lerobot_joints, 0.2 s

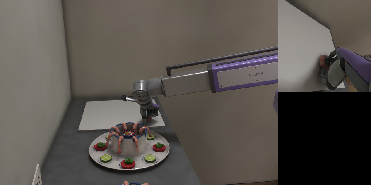R joints -1 77 158 -37 -83 103, 676 -97 7, 0 0 -100, -9 -100 0, 0, tips 18 35 103, 19 60 104, 7 33 78, -8 29 71, -17 31 62. Torso joints 703. Base. Camera 396 1002 532, 26 -91 -31, -96 -27 -1
{"j1.pos": -1.4, "j2.pos": 76.8, "j3.pos": 158.1, "j4.pos": -37.1, "j5.pos": -83.4, "j6.pos": 103.3, "grip.pos": 0, "thumb_x.pos": 18.0, "thumb_y.pos": 34.7, "thumb_z.pos": 103.5, "index_x.pos": 19.0, "index_y.pos": 60.3, "index_z.pos": 104.0, "middle_x.pos": 6.8, "middle_y.pos": 32.9, "middle_z.pos": 77.9, "ring_x.pos": -8.2, "ring_y.pos": 29.3, "ring_z.pos": 70.7, "little_x.pos": -16.7, "little_y.pos": 30.8, "little_z.pos": 61.6, "t1.pos": 703.3, "forward.pos": 0.0, "left.pos": 0.0, "turn_left.pos": 0.0}

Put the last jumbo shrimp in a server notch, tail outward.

{"j1.pos": -1.4, "j2.pos": 76.8, "j3.pos": 158.4, "j4.pos": -37.0, "j5.pos": -83.4, "j6.pos": 103.3, "grip.pos": 0, "thumb_x.pos": 17.9, "thumb_y.pos": 36.7, "thumb_z.pos": 102.3, "index_x.pos": 19.6, "index_y.pos": 56.7, "index_z.pos": 102.7, "middle_x.pos": 6.8, "middle_y.pos": 32.0, "middle_z.pos": 75.0, "ring_x.pos": -8.2, "ring_y.pos": 28.6, "ring_z.pos": 67.6, "little_x.pos": -15.8, "little_y.pos": 30.9, "little_z.pos": 59.5, "t1.pos": 703.3, "forward.pos": -0.1, "left.pos": 0.1, "turn_left.pos": 0.0}
